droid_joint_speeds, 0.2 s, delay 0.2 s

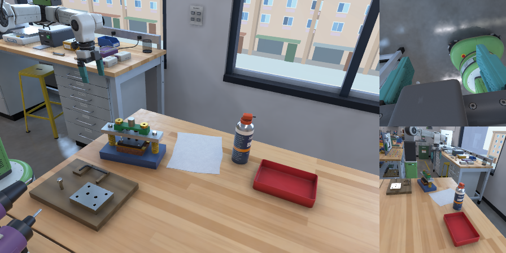R joints -117 85 94 127 -82 -85 -10, 532 259 213, 9 0 -100, -1 -100 0, 94. Torso joints 594. Base. Camera 1367 -653 667, -31 80 -51, 92 39 4

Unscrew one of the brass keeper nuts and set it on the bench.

[0.66, 0.03, -0.32, 0.31, 0.10, 0.06, -0.88, 0.00, -0.008, 0.000, 0.000, 0.00]
